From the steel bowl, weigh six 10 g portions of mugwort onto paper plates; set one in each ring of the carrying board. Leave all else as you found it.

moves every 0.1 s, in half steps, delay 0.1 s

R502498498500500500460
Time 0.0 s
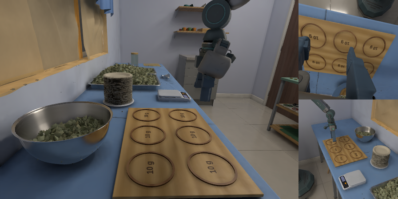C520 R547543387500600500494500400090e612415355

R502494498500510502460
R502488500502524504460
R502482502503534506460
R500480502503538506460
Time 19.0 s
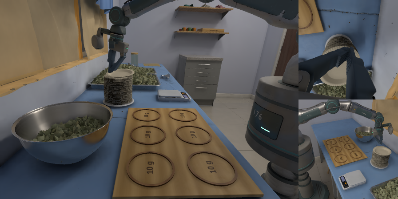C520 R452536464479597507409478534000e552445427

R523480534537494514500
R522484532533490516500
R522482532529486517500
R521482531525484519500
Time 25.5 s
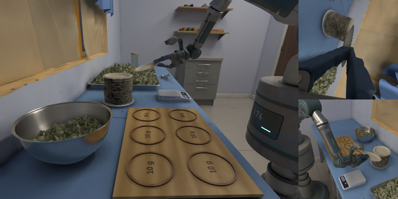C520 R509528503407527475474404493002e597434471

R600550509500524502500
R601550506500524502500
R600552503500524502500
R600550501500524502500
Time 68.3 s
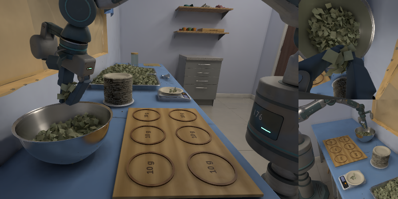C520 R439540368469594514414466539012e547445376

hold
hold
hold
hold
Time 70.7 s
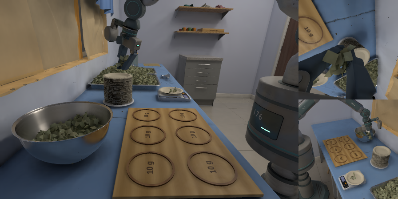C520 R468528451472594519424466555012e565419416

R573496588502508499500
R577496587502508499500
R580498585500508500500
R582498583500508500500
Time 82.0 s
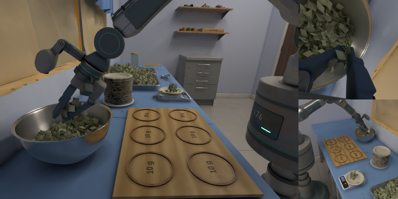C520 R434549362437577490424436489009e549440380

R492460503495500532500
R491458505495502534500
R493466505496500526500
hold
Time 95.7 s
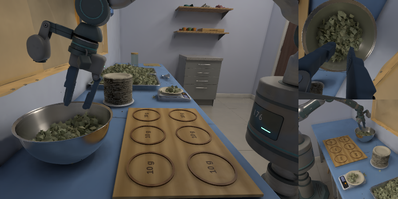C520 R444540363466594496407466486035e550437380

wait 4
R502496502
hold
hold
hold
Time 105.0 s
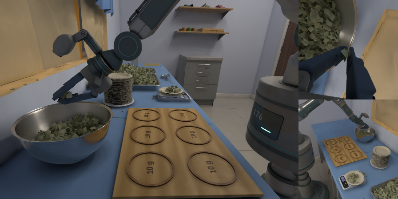C520 R433538369420559491442419493004e552433383

R518460608500514500500
R523458616500516500500
R526460615500518500500
R529460615500518500500
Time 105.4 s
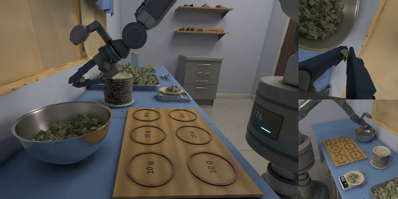C520 R436530391419559499441419499004e556426392

R533462614500518500500
R538468615500518500500
R542476613502518500500
R545484614502518500500
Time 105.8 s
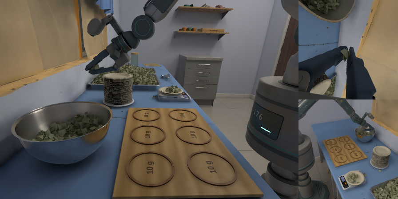C520 R443524413419558508442419507004e562419401

R549490615500518500500
R554494613500518500500
R557498609500518500500
R560498608502518500500
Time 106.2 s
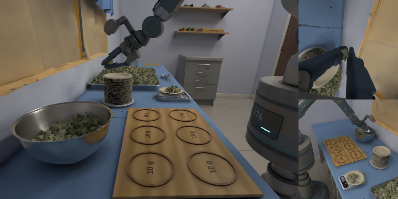C520 R453523436421559517443419513004e567415410

R564496606502520500500
R569496603502520499500
R572498601500520500500
R575498598500520500500
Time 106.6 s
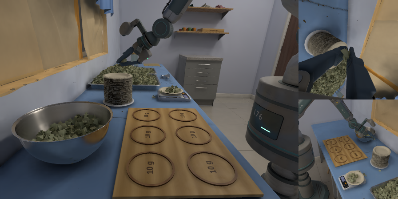C520 R465522458424558528445419520004e572413418

R578498596500520500500
R583496591502520499500
R585498591502520499500
R588506585502520499500
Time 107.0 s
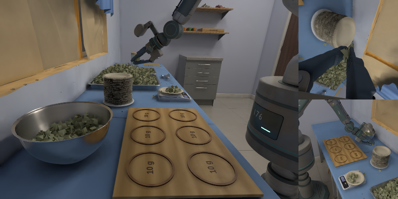C520 R480523477428558537448419527004e578410425

R589516583500520500500
R590528577500520500500
R589542571500520500500
R588558564501518497500
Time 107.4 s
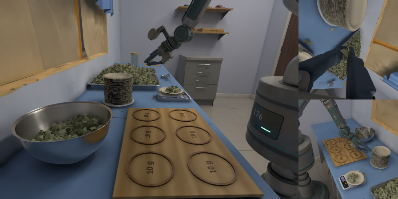C520 R498527494433558546453419534004e583409433

R586566559502518499500
R585570553502518499500
R586570551500518500500
R585570548500516500500
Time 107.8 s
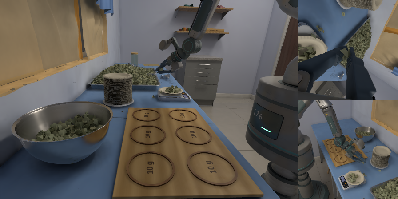C520 R514541506440559554456419539004e584416443

R585572544501516499500
R566572533501514499500
R547568520499510499500
R526546505488504489500
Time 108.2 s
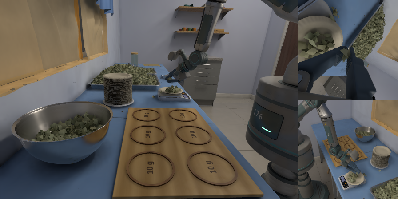C520 R529556514445559559460419544004e584425455

R514520496478502480518
R503490497472500475500
R499478501470500473534
R492476509469500472500
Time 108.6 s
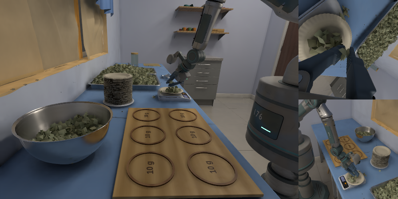C520 R531559514455574550451432555021e585425456

R489484512469500472521
R485492516470500474500
R485498516472500475520
R491498511482500484500
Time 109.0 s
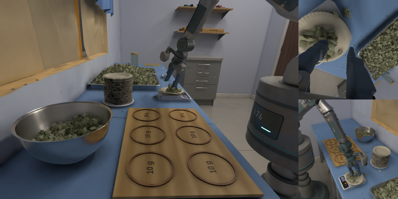C520 R528557518470590533440455567059e586423454

R497498503492500493500
hold
hold
hold
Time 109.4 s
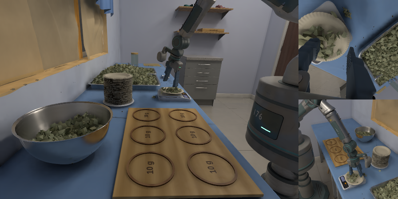C520 R527557519475593528438463569072e585425455

hold
hold
hold
R504496495
hold
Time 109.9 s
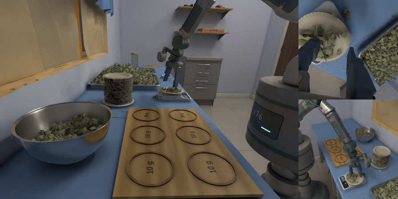C520 R527558519475593528438463569072e585425455

hold
hold
R502490467498496499500
R506484436498492499500
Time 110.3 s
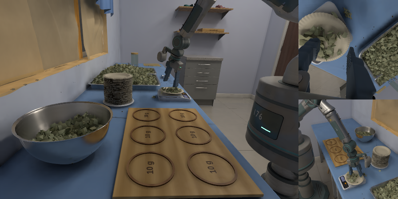C520 R527557518475593528438463569072e585425455

R508486413499490499500
R511494409499490499500
R514500408497490497500
R515500414497490497500
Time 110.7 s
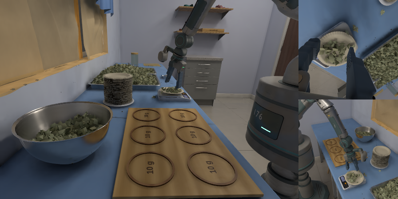C520 R529556502474593525433464565072e585418448

R511498442497492497500
hold
hold
hold
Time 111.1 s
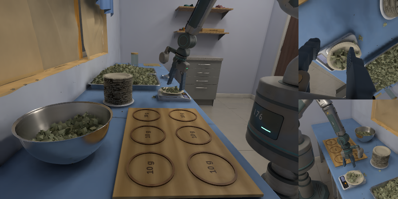C520 R530556492475594523430466563072e585415444

hold
R514496506511490503494
R528496515521478505487
R536496519523472509500
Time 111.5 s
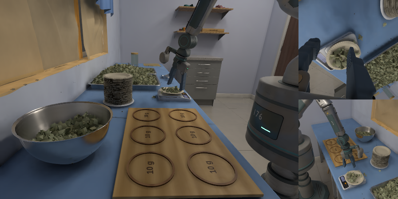C520 R532556493473593526428462558072e585415444

R533496520521474511481
R532496517517474513500
R533496517516476513492
R533496516514476515500
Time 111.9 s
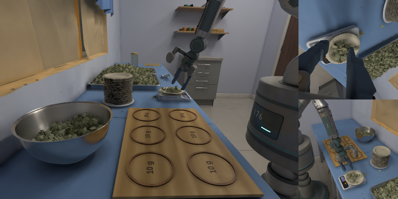C520 R538556497460586532422450538048e590414447

R532498512512478518491
R532500511508480521500
R532502512505480522494
R531502513503480523500
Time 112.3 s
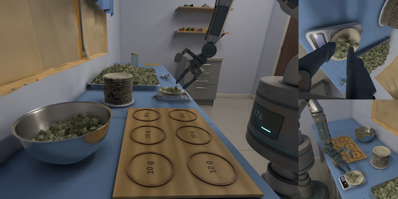C520 R544556500445578531425438522031e596415454

R531504509503480525497
R530506509501482527500
R530508508501482529496
R529512506498482530500
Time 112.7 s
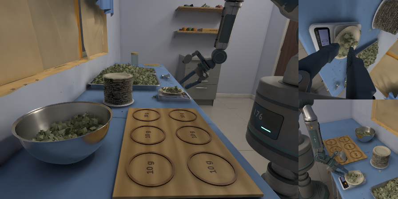C520 R549557502429566523434425512023e605421465

R528514505498480532496
R526516505497480533500
R523516502498480533500
R516510500497486521500
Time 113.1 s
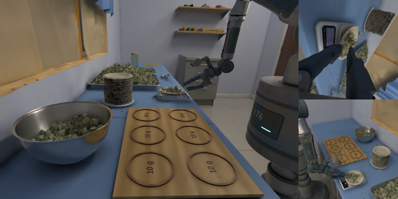C520 R555561504414549512451413505018e615434478

hold
hold
hold
hold
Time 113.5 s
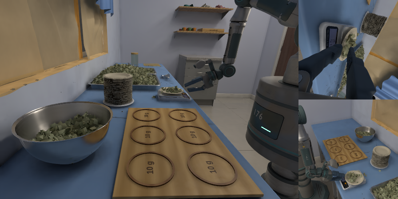C520 R556562504411544507456410504018e619440483

hold
R492516499
R482532500
R474530500
R472512503
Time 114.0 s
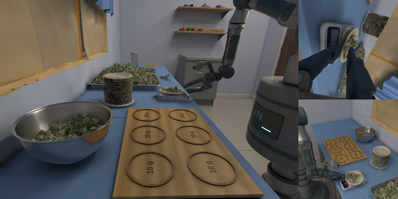C520 R554565504411544507456410504018e617443484

R472500501
R474496498
R484490499
R494486501
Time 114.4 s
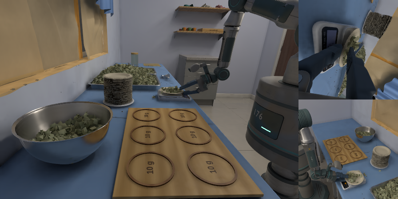C520 R548567504411544507456410504018e612445483

R498484500
R498484498
R498488498
R500494498
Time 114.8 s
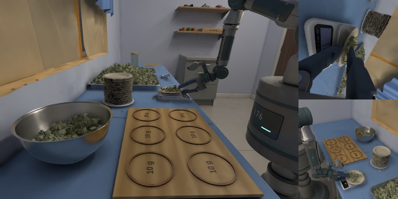C520 R547564505411544507456410504018e611443482

hold
R502498498500500502482
hold
hold
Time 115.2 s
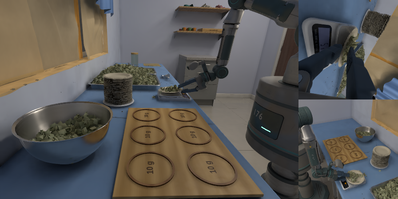C520 R547564504411544507456410504018e611443482

hold
R504496498
R504486498501500508500
R506472497502500518500
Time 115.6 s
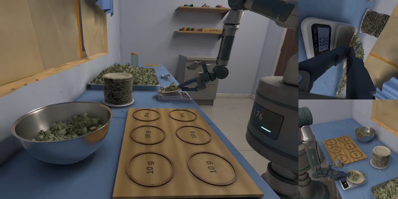C520 R546564505410543507457410504004e612443482

R506464497502500522500
R506464497502500522500
R504474498501500516500
hold
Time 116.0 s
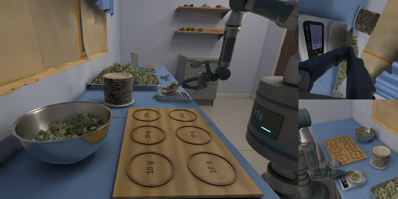C520 R547558504405531508469405503002e614445484

hold
hold
hold
hold
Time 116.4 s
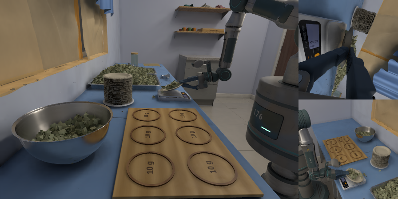C520 R547557504404527508473404503001e615446484

hold
hold
R493480471501496510500
R484466441502492522500
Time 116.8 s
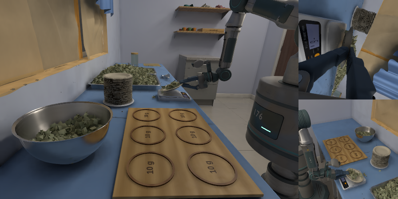C520 R547557504404527508473404503001e615446484

R473458420502490524500
R466462420502490522500
R454466422501492514500
R447472424500496508500
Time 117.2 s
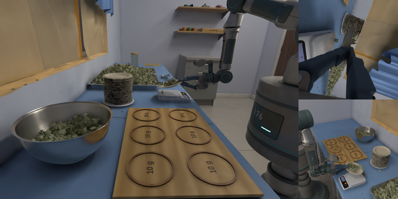C520 R542550491401514503486401500001e610447483

R442474426500498504500
R442476423
R444476421
R446478419
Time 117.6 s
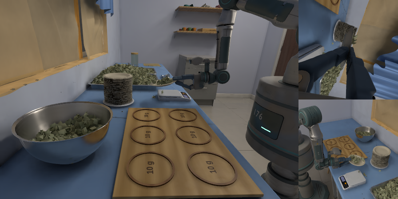C520 R531545477401511501489401500001e596444476

R450478419
R452478417
R456476415
R460478413
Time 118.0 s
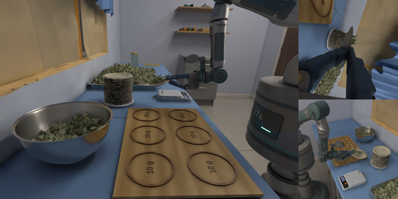C520 R520541461401511501489401500001e582440465

R464478411
R466478409
R468476409
R470476409
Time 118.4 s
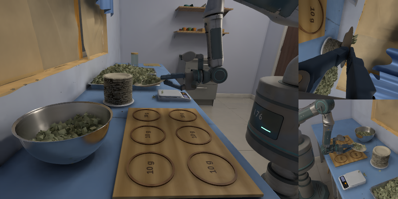C520 R513538443401511501489401500001e569437450

R476476406
R480478404
R482478404
R484478404
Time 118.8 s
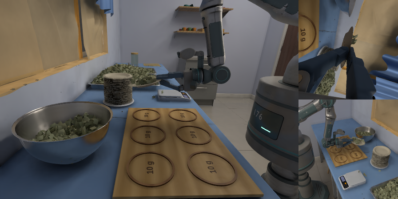C520 R507533425401511501489401500001e560433430

R488478404
R492478404
R496476402
R500478402
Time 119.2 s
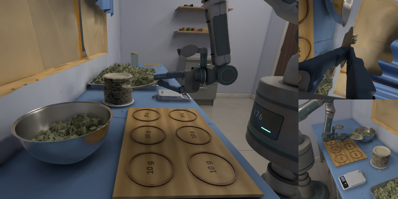C520 R504530406401511501489401500001e555430408

R504484402
R506492402
R508506404
R512518406
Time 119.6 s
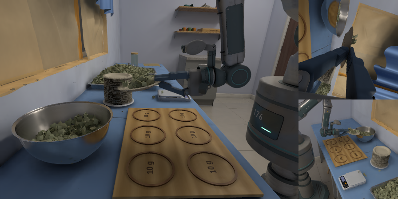C520 R505527386401511501489401500001e556427385

R516532412
R518540416
R520548420
R522550420
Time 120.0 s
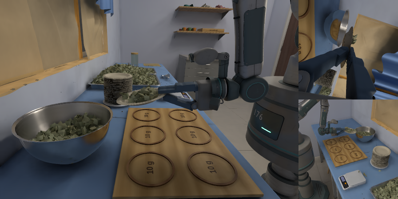C520 R507533368401510501490401500001e557433362

R526550421
R529550423
R531550425
R529548431
